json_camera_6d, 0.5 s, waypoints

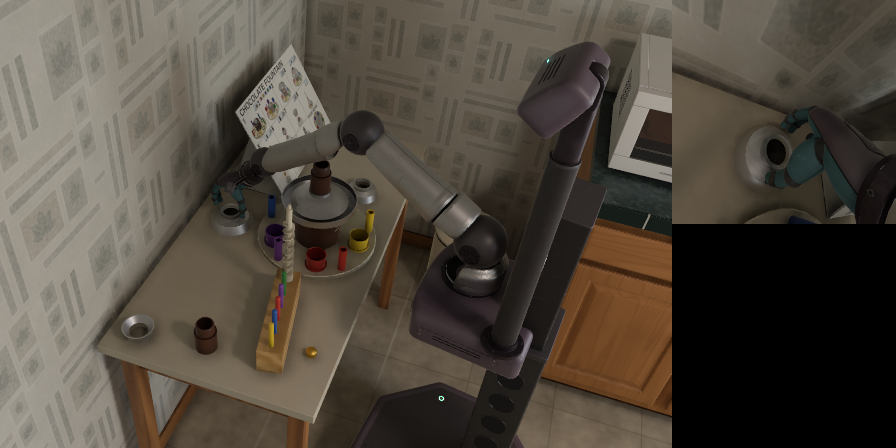R -295 -48 2030, -7 74 67, -79 -45 41, 75, tips 15 2 124, 24 92 125, 6 92 125, -10 40 66, -22 39 59. Base. Camera 1398, 7 -74 -67
{"arm": {"position": [-0.295, -0.048, 2.030], "rotation": [-0.603, 0.502, -0.619, -0.794, -0.449, 0.409], "gripper": 0.075, "thumb": [0.015, 0.002, 0.124], "index": [0.024, 0.092, 0.125], "middle": [0.006, 0.092, 0.125], "ring": [-0.010, 0.040, 0.066], "little": [-0.022, 0.039, 0.059]}, "base": [0.000, 0.000, 0.000]}

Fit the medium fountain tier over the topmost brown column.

{"arm": {"position": [-0.296, -0.044, 2.034], "rotation": [-0.608, 0.509, -0.609, -0.791, -0.450, 0.414], "gripper": 0.070, "thumb": [0.015, 0.007, 0.124], "index": [0.024, 0.087, 0.125], "middle": [0.006, 0.087, 0.125], "ring": [-0.010, 0.040, 0.066], "little": [-0.021, 0.039, 0.059]}, "base": [0.000, 0.000, 0.000]}
